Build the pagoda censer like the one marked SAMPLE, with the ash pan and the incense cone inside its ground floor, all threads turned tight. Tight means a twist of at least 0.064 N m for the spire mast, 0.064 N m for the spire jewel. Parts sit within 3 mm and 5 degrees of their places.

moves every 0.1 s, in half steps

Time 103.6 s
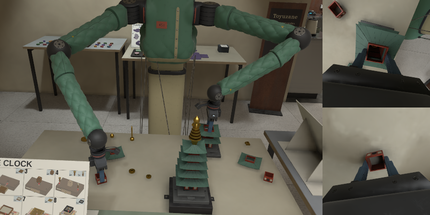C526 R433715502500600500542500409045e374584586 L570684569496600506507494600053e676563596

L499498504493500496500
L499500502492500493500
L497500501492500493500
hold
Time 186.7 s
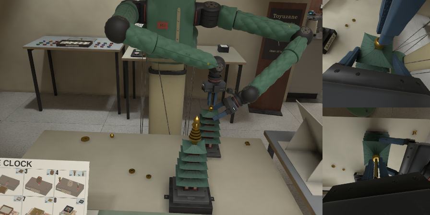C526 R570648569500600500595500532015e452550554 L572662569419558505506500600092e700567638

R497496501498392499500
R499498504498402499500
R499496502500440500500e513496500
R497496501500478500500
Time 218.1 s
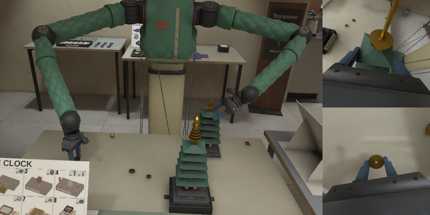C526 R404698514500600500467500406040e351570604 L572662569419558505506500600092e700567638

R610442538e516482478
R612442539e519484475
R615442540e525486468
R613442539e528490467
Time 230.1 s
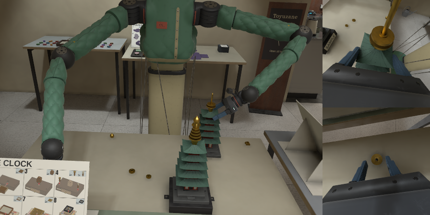C526 R393711463502596472400500495052e377593587 L572662569419558505506500600092e701567638

R499512502
R499526502
R501530503
R499524502499500502500
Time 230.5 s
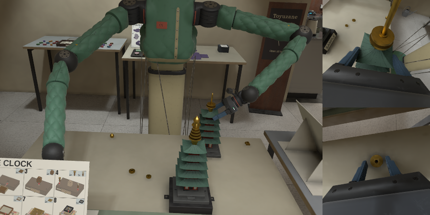C526 R393717462502596473400500495052e381597586 L572662569419558505506500600092e701567638

R499512502
R501504504
hold
hold
R499496502500500500474
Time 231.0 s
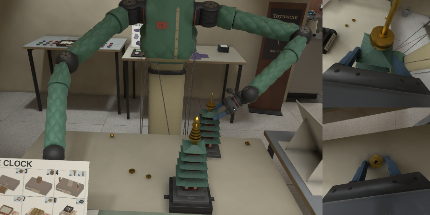C526 R393718463501596472400499495052e382598586 L572662569419558505506500600092e700567638

hold
hold
hold
hold
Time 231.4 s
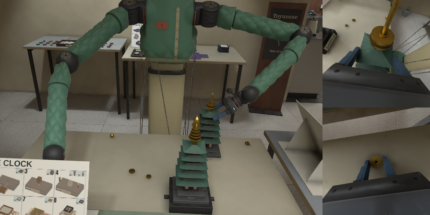C526 R393718462501596473400499495037e382598586 L572662569419558505506500600092e701567638

hold
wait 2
R503482505
R511466510
R534454524500498500500e483470501
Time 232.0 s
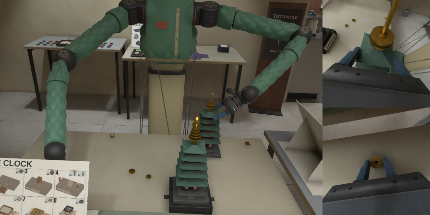C526 R396714464501596472400499494037e380596587 L572662569419558505506500600092e701567638

R559448538500496500500e473460504
R581444549501490498500e473460504
R596440561501486498500e473462504
R598440561500482500500e480466504
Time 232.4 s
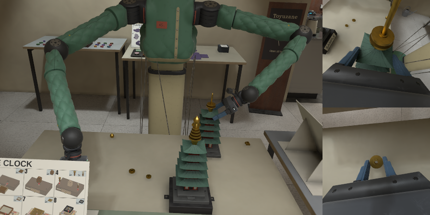C526 R414702475503596472401499486037e369584590 L572662569419558505506500600092e700567638

R600440562501478498500e485470501
R600442562503478499500
R602442563502478501500
R603440563501478498500
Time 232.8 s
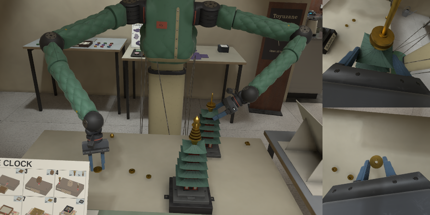C526 R436690488507596473405499470037e364576592 L572662569419558505506500600092e700567638

R598442559501478498500e509480486
R602442563503478499500e515476480
R602442563500478500500e518478478
R602442563500476500500
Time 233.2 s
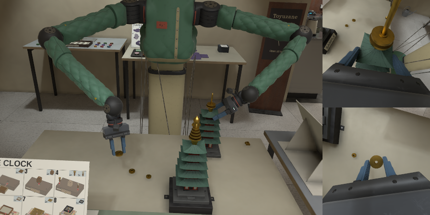C526 R459677502512596475411499455037e364570590 L572662569419558505506500600092e700567638

R600442560503478499500
R600442562503478499500e530488472
R598444561500478500500e533482469
R600442562500478500500e539480464
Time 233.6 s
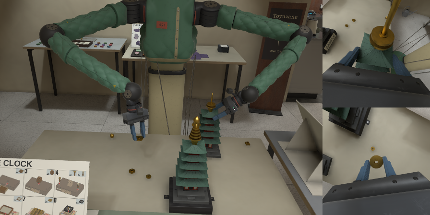C526 R481665515516596477420499440037e368565586 L572662569419558505506500600092e700567638

R599444564500478500500e543486464
R598442561501478498500e545486464
R599442564501478498500e553484460
R598444561500478500500e558482458
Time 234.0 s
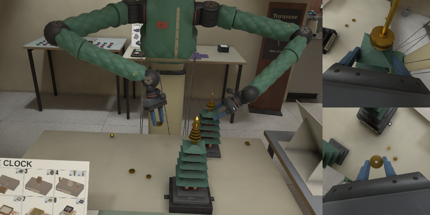C526 R503653529520596480431500428037e377561579 L572662569419558505506500600092e700567638

R601442565500478500500e562484457
R601442565502478501500e569486457
R597444563502478501500e575482457
R600442562501478498500e579482458
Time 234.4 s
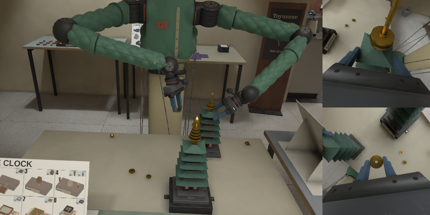C526 R526641542522596485444500417037e391556570 L572662569419558505506500600092e700567638

R597444563501478498500e580480461
R599444564500478500500
R599444564500478500500
R600446566500480500500
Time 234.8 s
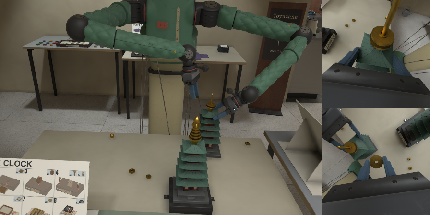C526 R548629556524596489459500409037e409551561 L572662569419558505506500600092e700567638

R599448564501482498500e596482470
R591456557501486498500e592484475
R578468551500492500500e587490480
R551494538
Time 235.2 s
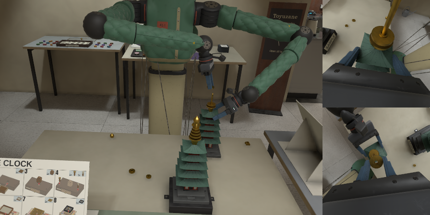C526 R568622568525596491467500406037e429546556 L572662569419558505506500600092e700567638

R529512522499498497500
R508526509
R499528504
R497516501500500500500
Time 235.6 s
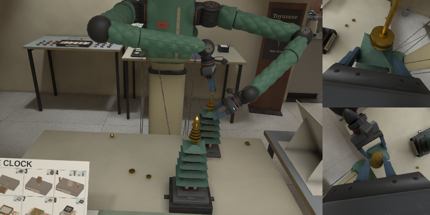C526 R570628569526596491467500406037e433550555 L572662569419558505506500600092e700567638

R499504502
hold
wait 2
R497496503
hold
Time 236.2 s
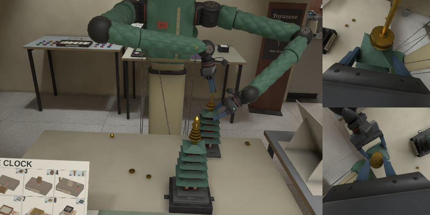C526 R570628569526596491467500406037e433551555 L572662569419558505506500600092e700567638

hold
hold
R497502501501500503500
R497506501
R499508504
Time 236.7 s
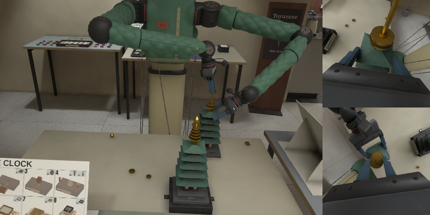C526 R570629569525597492467500406037e434551555 L572662569419558505506500600092e700567638

R499508504
R497508503
R497508503
R497508503
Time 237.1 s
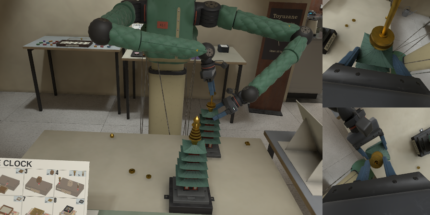C526 R570632569525597492467500406037e434553555 L572662569419558505506500600092e700567638

R499508502
hold
hold
R497496503
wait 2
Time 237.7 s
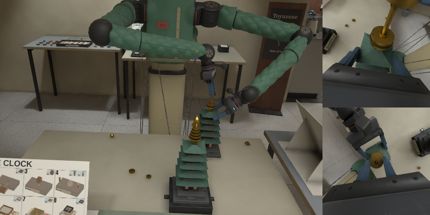C526 R570633569525596492467500406037e434554555 L572662569419558505506500600092e700567638

hold
R497508501
R497520501
R497530503e513518500
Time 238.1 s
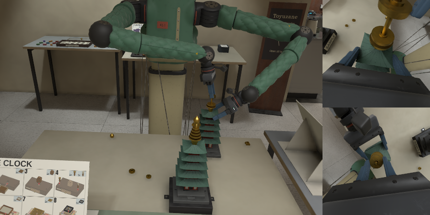C526 R570635569525596492467500406037e434555555 L572662569419558505506500600092e700567638

R497536503
R499534502
R499528502
R497518503
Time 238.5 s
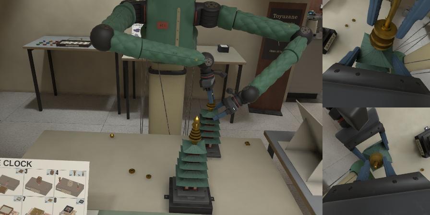C526 R570644569525597492467500406037e435559556 L572662569419558505506500600092e700567638

R497506503500500500512
hold
hold
hold
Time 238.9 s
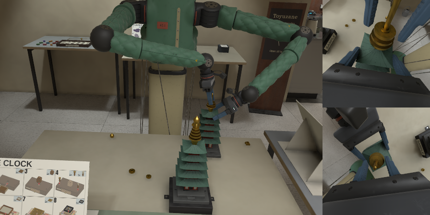C526 R570644569525597492467500406049e435560556 L572662569419558505506500600092e700567638

R497494503
R492472504
R484448505
R472436510
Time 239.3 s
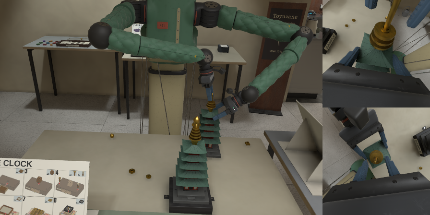C526 R568637570525597492467500406049e433557556 L572662569419558505506500600092e700567638

R458436512499500502500e465460503
R434466508501500504500e449472509
R414508506503500505500e430496515
R396544502503500505500e417516521
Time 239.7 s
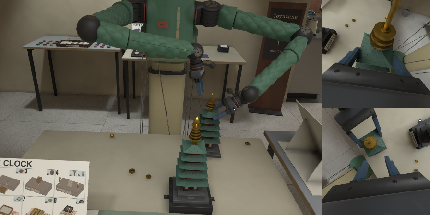C526 R552633571522597492467500406049e421551558 L572662569419558505506500600092e700567638

R388562495502500507500e418524526
R391572485503500509500e422530527
R395574474504500508500e427532531
R399578463502500507500e433530531
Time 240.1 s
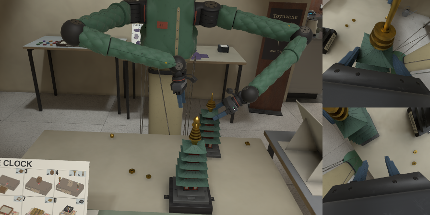C526 R529650566517598494467500406049e401556565 L572662569419558505506500600092e700567638

R404576452502500507500e445524528
R406578446503500509500
R409576443501500509500
R411576437502500507500
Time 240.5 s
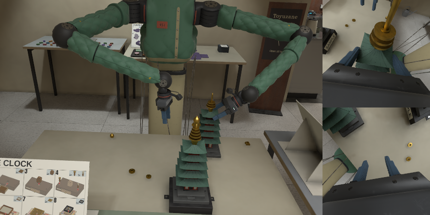C526 R508668553511599496467500405049e389561571 L572662569419558505506500600092e700567638

R412576435502502507500e478524516
R417572433502500507500e486518510
R417574431501500509500
R417576431501500509500
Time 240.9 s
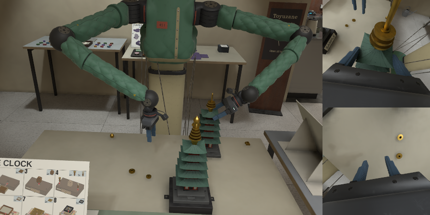C526 R490685538505600499467501406049e384566575 L572662569419558505506500600092e700567638

R419574433502500507500
R417574433500500506500e508534502
R424572437500500506500e515536499
R438562446e518536497
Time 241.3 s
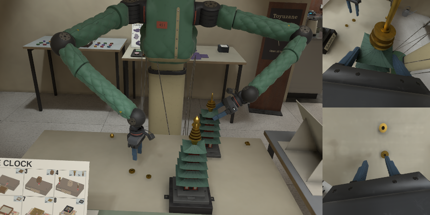C526 R473702523500600500467501406049e383573576 L572662569419558505506500600092e700567638

R452556461
R473544481
R491534495
R499516502
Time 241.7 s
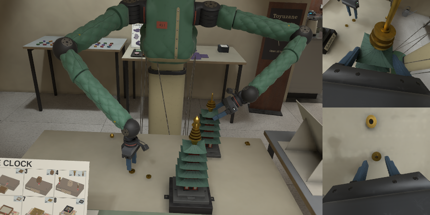C526 R468711519500600500467500405049e385579577 L572662569419558505506500600092e700567638

hold
hold
R499498502
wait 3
R497512501
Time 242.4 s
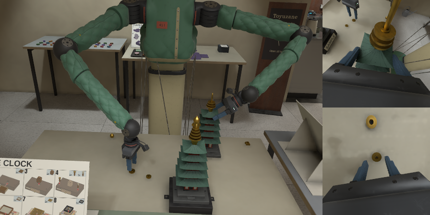C526 R468712519500600500467500406049e385579577 L572662569419558505506500600092e700567638

R497528501
R497532501
R498524499e523520493
R498514499
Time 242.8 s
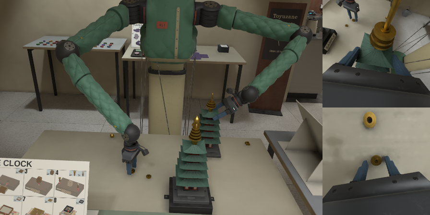C526 R468718518500600500467500406049e388583577 L572662569419558505506500600092e700567638

R499504502500500500472
hold
hold
R499498502
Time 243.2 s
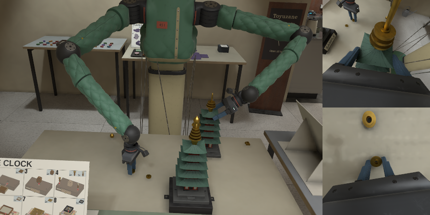C526 R468719518500600500467500406029e388584577 L572662569419558505506500600092e700567638

hold
hold
R499494504
R503480505
R507462511
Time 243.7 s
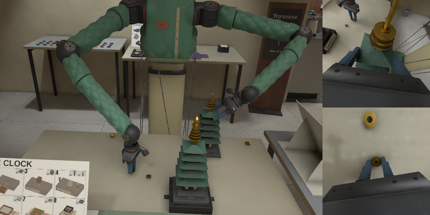C526 R468718519500600500467500406029e388583577 L572662569419558505506500600092e700567638

R527442528
R546428547e504468489
R558422561e509462484
R565418565
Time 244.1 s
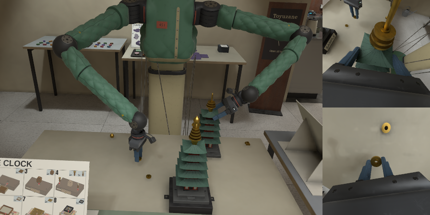C526 R478703528500600500467500406029e386574575 L572662569419558505506500600092e700567638

R568418569
R570418569
R571418567e528468478
R575416567
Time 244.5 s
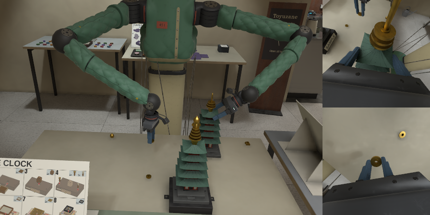C526 R493685542500600500467500406029e388567573 L572662569419558505506500600092e700567638

R577416561
R577418555
R581416549e559472469
R586416547e568464465
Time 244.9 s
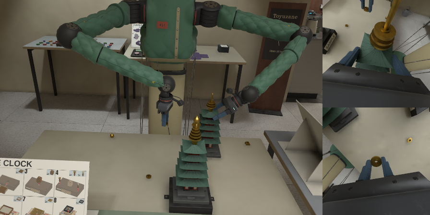C526 R511667554500600500467500406029e397560567 L572662569419558505506500600092e700567638

R585416542e574468467
R587416537
R591416532500500500500
R591416525
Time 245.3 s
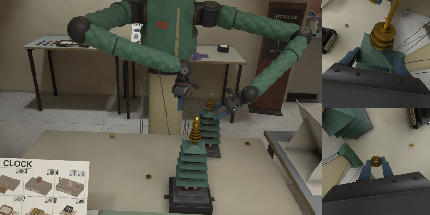C526 R531649562500600500467500406029e412552560 L572662569419558505506500600092e700567638

R594416522e588466474
R595418518e593464478
R595422518e592468482
R595422518
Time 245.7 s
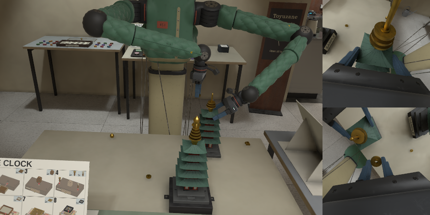C526 R552631566499600500467500406029e431543556 L572662569419558505506500600092e700567638

R587436518
R571454515500500500500
R545486510
R522516505
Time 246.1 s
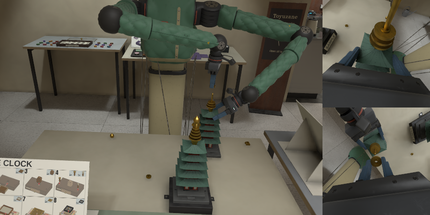C526 R569622569499600500467500406029e446540554 L572662569419558505506500600092e700567637

R505532504e521524499
R499530502
R497514501
R497502503
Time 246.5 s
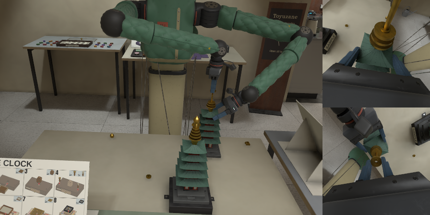C526 R570628569499600500467500406029e448543554 L572662569419558505506500600092e700567638

hold
hold
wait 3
R499500502
R497504501
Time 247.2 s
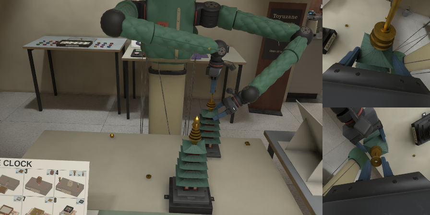C526 R570629569499600500467500406029e448543554 L572662569419558505506500600092e700567638

R497506501
R497508501
R499508504
R499508504
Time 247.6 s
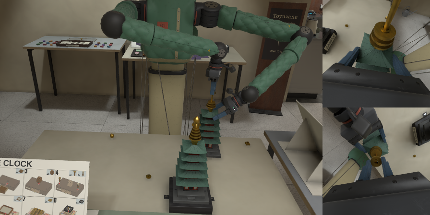C526 R570631569499600500467500406029e448545554 L572662569419558505506500600092e700567638

R499508504
R497508503
R497506503
hold
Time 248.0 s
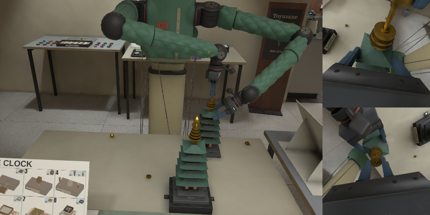C526 R570633569499600500467500406029e448546554 L572662569419558505506500600092e700567638

hold
hold
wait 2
R497512501
R497528501
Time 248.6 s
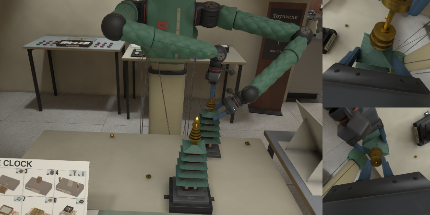C526 R569636569499600500467500406029e449547554 L572662569419558505506500600092e700567638

R499534502
R499530502e513520500
R499522504
R497508503500500500514
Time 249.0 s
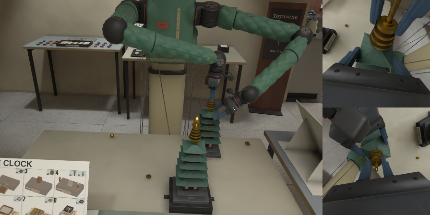C526 R570642569499600500467500406029e450550554 L572662569419558505506500600092e700567638

R497502503
hold
hold
R499492502
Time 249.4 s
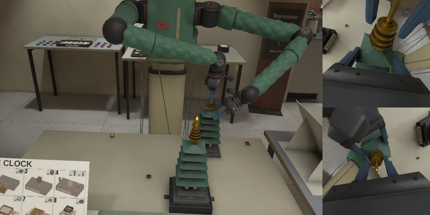C526 R570642569499600500467500406043e450551554 L572662569419558505506500600092e700567638

R499472502
R497450503
R491434503
R479432506
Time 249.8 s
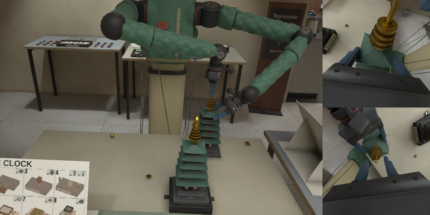C526 R569631569499600500467500406043e448546554 L572662569419558505506500600092e700567638

R452458512e463474503
R427494518
R405522521
R393542524
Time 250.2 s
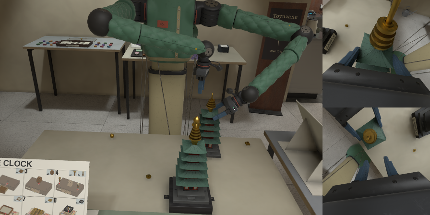C526 R551632573499600500467500406043e434543555 L572662569419558505506500600092e700566637

R393552513e408530516
R403556502e422524519
R409562483
R413568465
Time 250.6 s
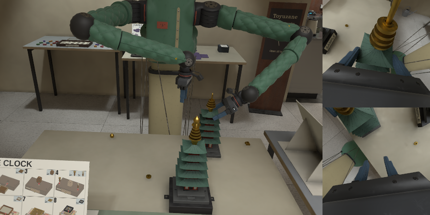C526 R533643572500600500467500406043e414548560 L572662569419558505506500600092e700567638

R417574450
R424574437e446538522
R430574425e460534519
R436574418498500499500e470532515
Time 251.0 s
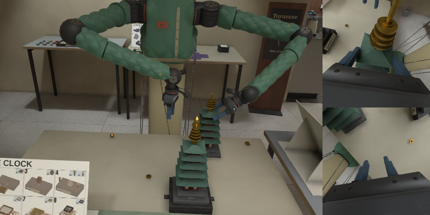C526 R514663556499600501467501406043e400556565 L572662569419558505506500600092e700567638

R444572414e479536512
R447570411e489538509
R451570412e501540504
R452570409e508542502
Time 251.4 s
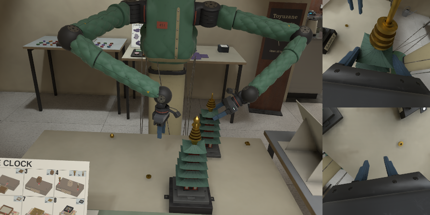C526 R503679536500600501467501406043e396563568 L572662569419558505506500600092e700567638

R454572409e515546501
R455574407e521548499
R456574414e528550497
R459574419e532556498
